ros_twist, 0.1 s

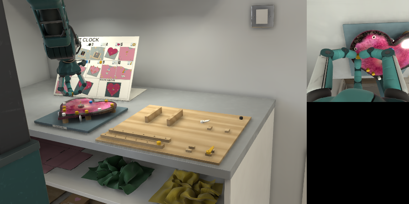R 472 404 924, -1 -1 -100, -45 -89 1, 10, tips 0 -13 136, 11 6 136, -12 7 136. Base. Camera -411 -641 1314, 77 55 -32, 56 -82 -7

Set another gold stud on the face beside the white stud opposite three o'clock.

twist: {linear: {x: 0.002, y: 0.011, z: -0.034}, angular: {x: 0.00, y: 0.00, z: 0.00}}
gripper: {position: 0.000}
thumb: {thumb_x: 0.000, thumb_y: 0.000, thumb_z: 0.000}
index: {index_x: 0.000, index_y: 0.000, index_z: 0.000}
middle: {middle_x: 0.000, middle_y: 0.000, middle_z: 0.000}
cmd_vel: {linear: {x: 0.000, y: 0.000}, angular: {z: 0.00}}
